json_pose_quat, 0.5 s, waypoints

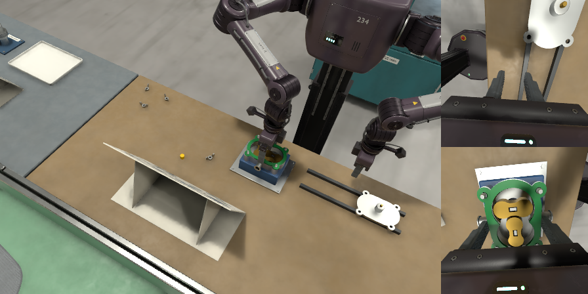R 478 -81 103, 0 0 -100, -100 1 0, 95. L 385 221 92, 0 0 -100, 100 0 0, 35. Base. Camera 1259 100 1088, -56 -26 -78, -48 87 5
{"right": {"position": [0.478, -0.081, 0.103], "rotation": [0.001, 0.704, -0.710, 0.000], "gripper": 0.095}, "left": {"position": [0.385, 0.221, 0.092], "rotation": [0.001, -0.707, -0.708, 0.001], "gripper": 0.035}, "base": [0.000, 0.000, 0.000]}

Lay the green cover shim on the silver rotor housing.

{"right": {"position": [0.478, -0.081, 0.099], "rotation": [0.000, 0.704, -0.710, -0.004], "gripper": 0.110}, "left": {"position": [0.384, 0.220, 0.093], "rotation": [0.006, -0.710, -0.704, -0.001]}}
